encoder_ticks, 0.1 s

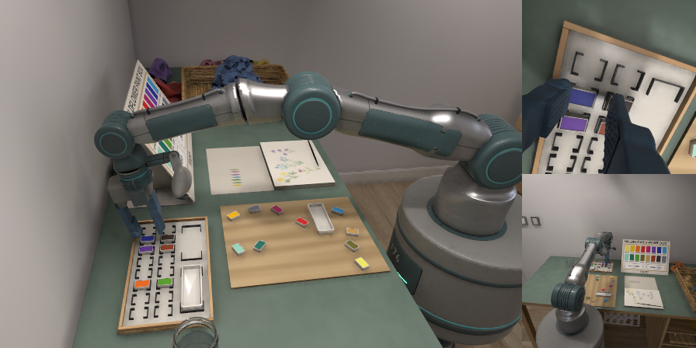R joints 8 71 36 -1 85 -98, 746 -101 50, -20 0 -98, -98 0 20, 38. Torso joints 161. Base. Camera 651 634 671, -16 -82 -55, -98 17 4
2134,2851,2454,2032,3014,937,38,161,0,0,2048

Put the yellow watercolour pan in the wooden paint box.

2145,2751,2650,2015,2922,861,30,161,0,0,2048
